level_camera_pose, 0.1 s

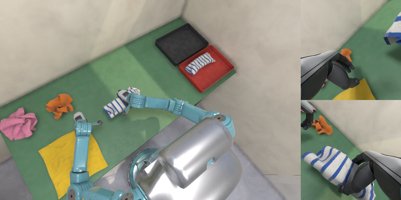R -38 980 404, 0 100 0, -62 0 78, 67, tips 15 5 125, 21 86 125, 4 87 125. L -270 1037 282, 0 100 0, 62 0 -78, 30, tips 15 -24 124, 21 -69 126, 4 -70 125. Base. Camera 1939, 12 91 39, 99 -13 0
R491745351500600500438500578067t500500500i500500500m500500500 L433759320500600500562500422030t500500500i500500500m500500500 B500500500

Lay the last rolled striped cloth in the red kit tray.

R491744351500600500438500578052t502532496i500479498m500490498 Lt500499500i500501501
